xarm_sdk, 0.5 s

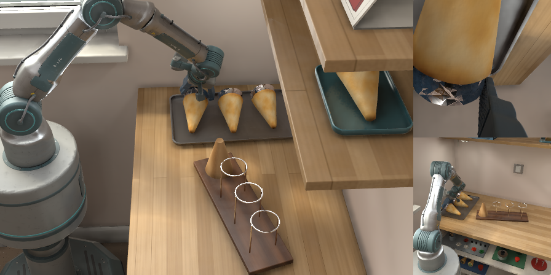R 559 103 69, -17 58 -80, -91 23 36, 82. Base. Camera 149 -1480 1291, 22 72 -66, 96 -29 0
arm.set_servo_cartesian([559.1, 102.8, 68.5, 155.9, 29.0, -116.2])
arm.set_gripper_position(778)
base.move(0.0, 0.0, 0.0)

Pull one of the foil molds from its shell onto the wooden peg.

arm.set_servo_cartesian([577.0, 148.6, 115.8, 154.7, 44.1, -116.9])
arm.set_gripper_position(763)
base.move(-0.1, 0.1, 0.0)
